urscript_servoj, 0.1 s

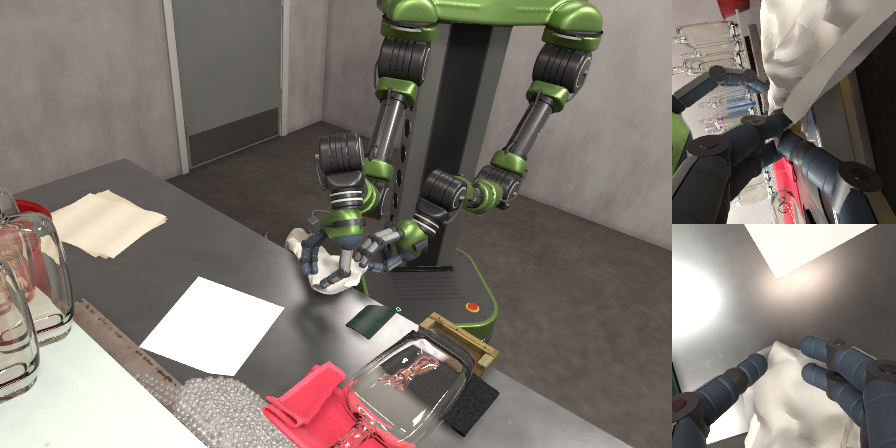R joints 25 36 102 21 -104 122, 624 -478 806, 11 -35 -93, -81 -57 12, 24, tips 0 -21 146, 12 20 147, -12 20 147. L joints -47 36 79 3 -76 -26, 579 -380 797, 41 -89 -21, 13 29 -95, 0, tips 0 1 145, 12 -5 148, -12 -6 148. Torso joints 335. Camera 1350 -570 1403, -83 13 -55, 11 99 7
servoj([0.4434, 0.6307, 1.7764, 0.3699, -1.8201, 2.1363]) # right
rq_move(206) # right
set_thumb([0.000, -0.021, 0.146]) # right
set_index([0.012, 0.020, 0.147]) # right
set_middle([-0.012, 0.020, 0.147]) # right
servoj([-0.8171, 0.6351, 1.3868, 0.0492, -1.3291, -0.4483]) # left
rq_move(255) # left
set_thumb([0.000, 0.001, 0.145]) # left
set_index([0.012, -0.005, 0.148]) # left
set_middle([-0.012, -0.006, 0.148]) # left
set_torso([0.335])

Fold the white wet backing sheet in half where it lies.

servoj([0.4442, 0.6059, 1.7736, 0.3679, -1.7943, 2.1254]) # right
servoj([-0.8175, 0.6350, 1.3867, 0.0481, -1.3286, -0.4469]) # left
set_thumb([0.000, -0.014, 0.136]) # left
set_index([0.012, 0.011, 0.139]) # left
set_middle([-0.012, 0.011, 0.140]) # left
